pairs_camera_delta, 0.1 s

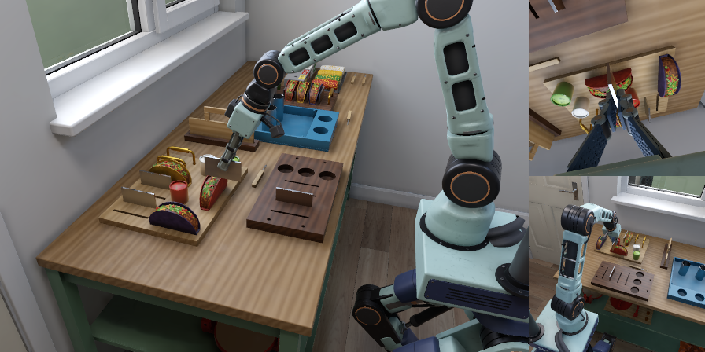R -99 -36 1077, -41 69 59, -30 51 -81, 4. Base. Camera 707, 2 -84 -54

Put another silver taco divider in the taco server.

position x=+51 y=-5 z=+10 rotation rx=-0.2 ry=+0.1 rz=-0.6 grip=-4 | base forward=+0 left=+0 turn_left=+0.0
